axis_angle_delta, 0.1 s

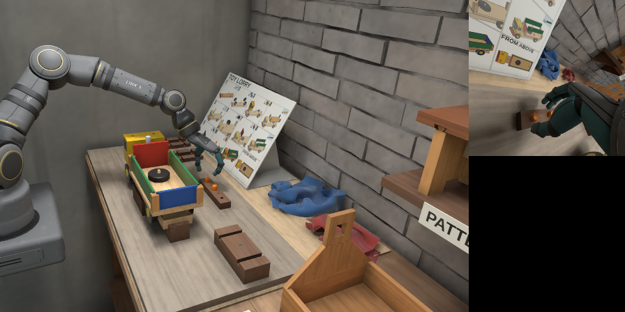R 582 -1 77, -1 -1 -100, 69 -73 0, 38, tips 12 14 105, 20 64 105, 5 65 105. Camera 147 -914 576, 45 79 -41, 88 -47 6

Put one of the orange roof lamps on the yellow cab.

position: 0.0 0.0 -0.2; rotation: 0.51 -0.84 -0.20 0.2; gripper: 3.8; thumb: 0.0 0.0 0.0; index: 0.0 0.0 0.0; middle: 0.0 0.0 0.0
